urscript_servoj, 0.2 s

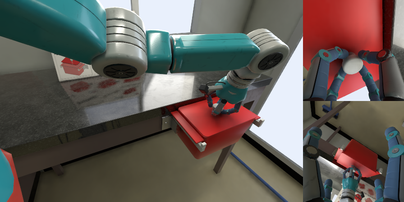R joints 44 45 -42 106 60 -71 -83, 509 -163 965, 36 39 -85, -74 68 0, 126, tips 0 -73 123, 72 0 123, 0 72 123, -72 0 123. L joints 56 9 -46 57 26 -92 -41, 566 123 856, 22 24 -94, -10 97 22, 27, tips 0 20 122, 21 0 122, 0 -21 122, -20 0 122. Torso joints 520. Base. Head 40 34. Camera 144 57 1132, 63 53 -56, 64 -77 0
servoj([0.7600, 0.7906, -0.7299, 1.8415, 1.0422, -1.2393, -1.4453]) # right
rq_move(0) # right
set_thumb([0.000, -0.073, 0.123]) # right
set_index([0.072, 0.000, 0.123]) # right
set_middle([0.000, 0.072, 0.123]) # right
set_ring([-0.072, 0.000, 0.123]) # right
servoj([0.9698, 0.1506, -0.7964, 0.9957, 0.4505, -1.5992, -0.7106]) # left
rq_move(200) # left
set_thumb([0.000, 0.020, 0.122]) # left
set_index([0.021, 0.000, 0.122]) # left
set_middle([0.000, -0.021, 0.122]) # left
set_ring([-0.020, 0.000, 0.122]) # left
set_torso([0.520])
set_base([0.000, 0.000, 0.0000])
set_head([0.6988, 0.5950])

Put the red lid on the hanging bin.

servoj([0.9704, 0.1544, -0.7937, 1.0051, 0.4537, -1.6079, -0.7095]) # left
rq_move(190) # left
set_thumb([0.000, 0.023, 0.122]) # left
set_index([0.024, 0.000, 0.122]) # left
set_middle([0.000, -0.024, 0.122]) # left
set_ring([-0.023, 0.000, 0.122]) # left
set_base([0.000, 0.000, 0.0002])
